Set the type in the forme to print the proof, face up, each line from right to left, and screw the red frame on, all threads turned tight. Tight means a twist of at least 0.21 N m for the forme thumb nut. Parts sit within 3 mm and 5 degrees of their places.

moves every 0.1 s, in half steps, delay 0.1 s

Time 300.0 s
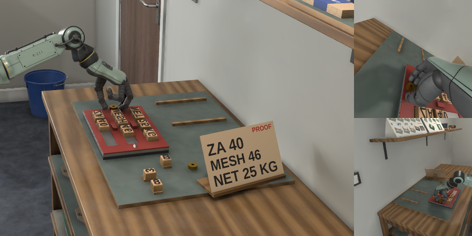C524 R455690696503600500600497505033t519530648i531582650m508582650r486548579e353648642

R500500500502446500500
R500500500502446500500
R500500500500448500500
R502500500500448500500
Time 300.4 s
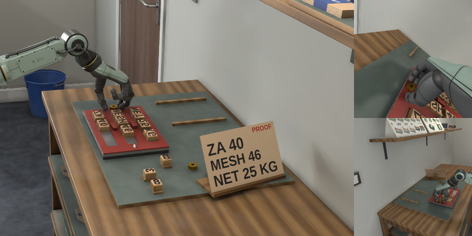C524 R454690697503600501590497543033t519530649i531582650m508582650r486548580e351648642

R504500499500448500500
R504500497500444500500
R504500497500440502500
R504500497500452502500
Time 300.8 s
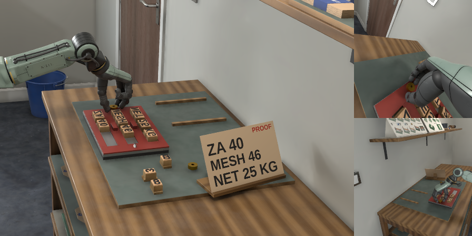C524 R455690696502600502565497576033t519530649i531582650m508582650r486548580e356648645

R502498500500478500500
hold
hold
hold
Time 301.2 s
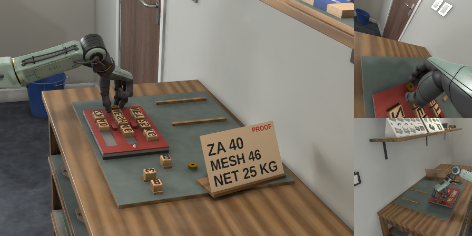C524 R455690696502600502552497585033t520530649i531582650m508582650r486548580e361648646

R500502498t500503500i500497500m500497500
R500504500t500504500i500495500m500495500
Rt500504500m500495500
R500500500500502500500t500504500i500495500m500495500
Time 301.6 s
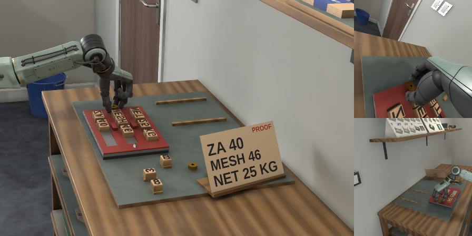C524 R455690696502600502552497585027t520533649i531579650m508579650r486548580e361648646

R500500500500512500500t500504500i500495500m500495500
R500500500500526500500t500504500i500499500m500495500
R498500498500532500500t500499500i500499500m500499500
R498500498500532500500t502511497i499493498m499495498r500500498
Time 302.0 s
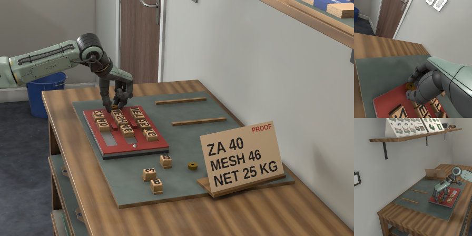C524 R455690696501600502563498578021t519535649i531577650m508574650r486548580e359648645

R498500500500532500500t503522493i498487496m499490495r500500496
R500500500500532498500t503530489i497483494m499486493
R500500498500532498500t504529489i497483494m500487494r500500496
R500500498500532500500r500500497
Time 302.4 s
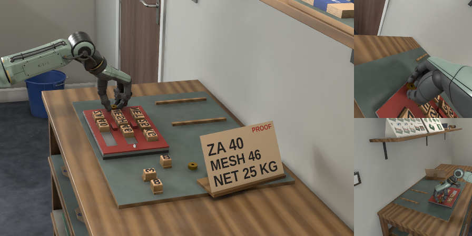C524 R455690696502600502580497560016t517539648i531575650m508573649r486548576e354648644

R502500498500532500500t507528489r500500497
R502498498500530498500r500501497
R500498498500518498500t509528489m499486493r500501497
R500500498500506500500
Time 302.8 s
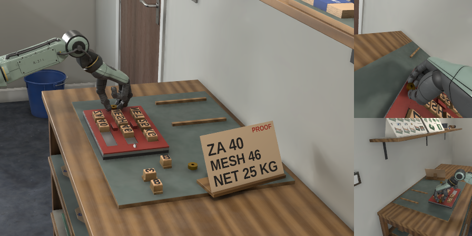C524 R455690697503600501591497542016t515539647i532574650m509573649r486549572e351648642

Rt511528489r500501497
hold
R500498498498502500500
R500498498498512500500t511528489r500502498
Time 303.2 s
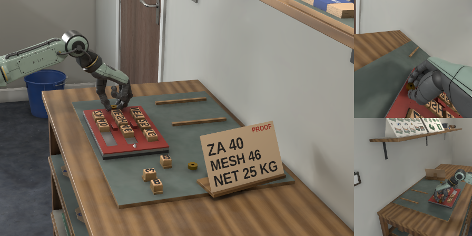C524 R455690696503600501591497541016t516539647i531575650m509573649r486550569e351648642

R498500500500522500500
R498500500500526500500
R498500500500528500500
R499498504500528500500t511527490i496482494m499490496
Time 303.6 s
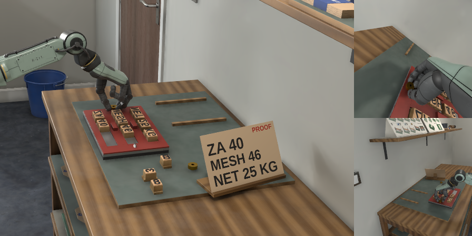C524 R455690696503600501597497526013t516540647i532575650m508570648r486552567e351648642

R497498505500526500500
R499498504500526500500t513527490i496481493m499492497
R499498504500526500500
R499498504500516500500
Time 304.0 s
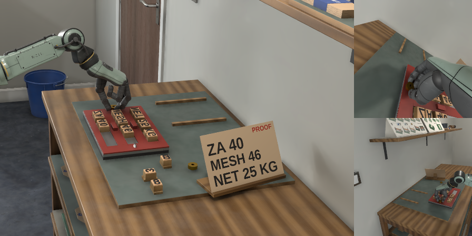C524 R455690696503600500600497506012t514541647i531576650m508569648r486552567e352648642

Rt516527489
R498498502500502502500
hold
Rt518527489i496480492
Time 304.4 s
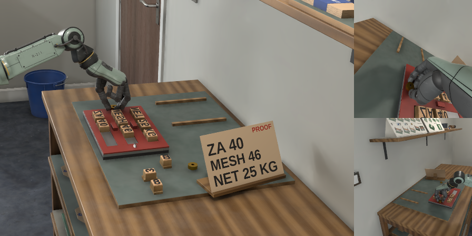C524 R455690696503600500600497502012t513541647i532576650m508569648r486552567e353648642

Rt513520493i497485494m500494497
R499500504t505507498i499495498m500498499
Rt500499500i499500500m500501500
Ri499501500
Rt501499500m500501500
Ri500501500
Rt501497500i500502500m500503500
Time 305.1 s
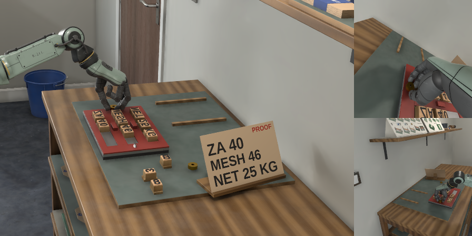C524 R455690696503600500600497501016t512539647i532578650m508571648r486552567e353648642

R500498502t503493501i500506500m500509501r500498504
R500494502t506487501i499510499m500515501r500497507
R500484502t505487502i499510500m500520501r500497508
R502476498i499506500m500518501r500499507
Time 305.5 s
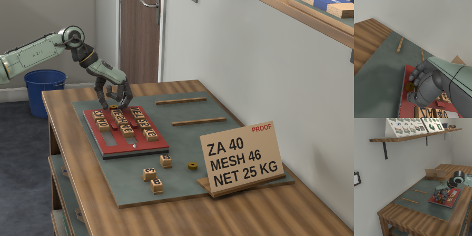C524 R454689696503600500600497502036t517529648i531586650m508583649r486549572e353648642

R510470486500504500500t502496501m501506501r500500505
R522470471500510500500i500499500m500497500r500500504
R541474448500516500500i500499500
R559480427498524500500
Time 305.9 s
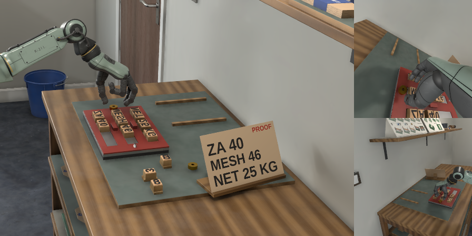C524 R458683692503600500600497497048t519523649i531589650m508591650r486548579e355648644

R570484411498528500500
R576488405500530500500
R577492402500530500500
R577496402498530498500
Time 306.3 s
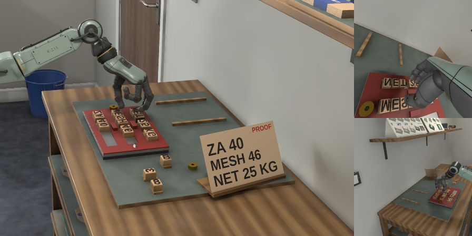C524 R473680672502600500597498476047t519523649i531589650m508590649r486548580e362648647

R577502402498530498500
R577506402498532498500
R578508404498532498500
R578512404498530498500
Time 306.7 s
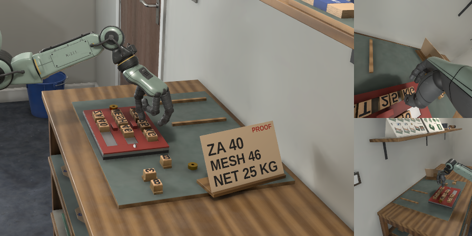C524 R490680651502600500589498454047t519523649i531589650m508590649r486548580e376646648

R576516405498530498500
R574520405498530500500
R572522409498528498500
R567524416498526498500
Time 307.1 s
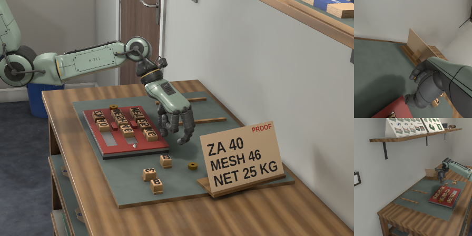C524 R506684630501600499576498435047t519523649i531589650m508590649r486548580e393642646

R555524432498522498500
R543522448498518498500
R524520470498510498500
R512516486498504498500
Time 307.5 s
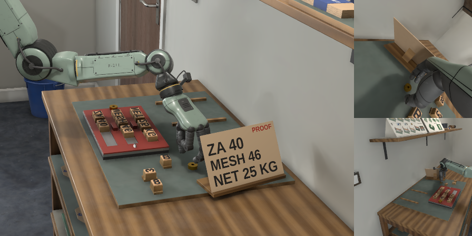C524 R517689615501600498566498425047t519523649i531589650m508590649r486548580e407635642

R503510495
hold
R500502500
hold
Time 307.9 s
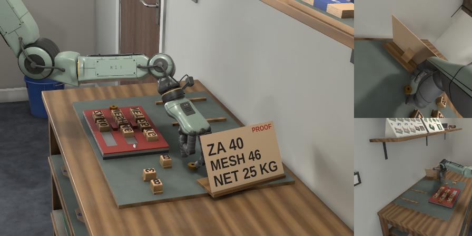C524 R518691614501600497565497424047t519523649i531589650m508590649r486548580e408634642

hold
hold
R498512502502502500500t500504500i500497500m500497501
R496524503502502498500t500507500i500493500m500494501
R498524500t500510500i500490500m500491500
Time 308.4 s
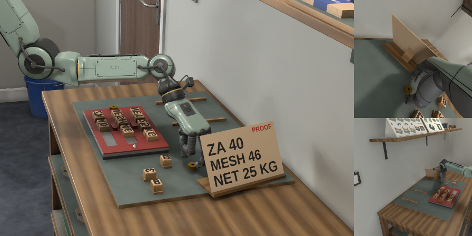C524 R518692614502600498565497424046t519524649i531588650m508589650r486548580e409634642

R500518500t500511500i500489500m500490500
R500510500t500510500i500495500m500489500
R500504500t500504500i500495500m500495500
R500504500i500499500
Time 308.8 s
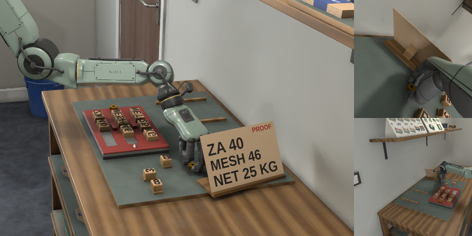C524 R518696615502600498564497423024t519534649i531577650m508577650r486548580e408635642

Rt501508497i500496499m500498498r500500499
Rt501514496i499494498m500494497r500500496
Rt502518495i499492498m500493497
R500500500t502518494i499492497m500492497r500500496
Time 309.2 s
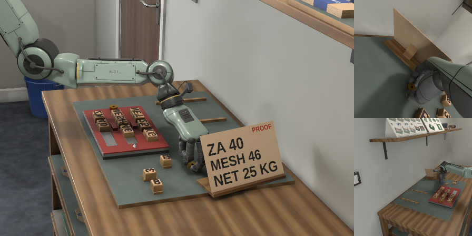C524 R518696615502600498564497423019t519537649i531575650m508575649r486548578e408635642

R500488500t502519494i499492497m500492497r500500497
R500474500i498491497r500500497
R494462503500492500500m500491497r500501497
R483458506500482500500r500501497
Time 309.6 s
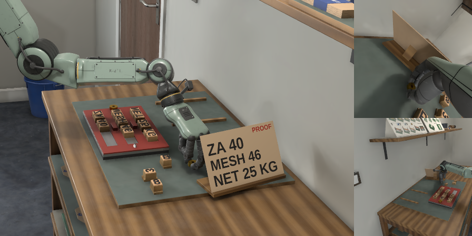C524 R518694615503600498564497423017t520538648i531574649m508575649r486549574e408635642

R463468513500466500500
R448482521500450500500r500501497
R441488524500442500500
R439490525500440500500
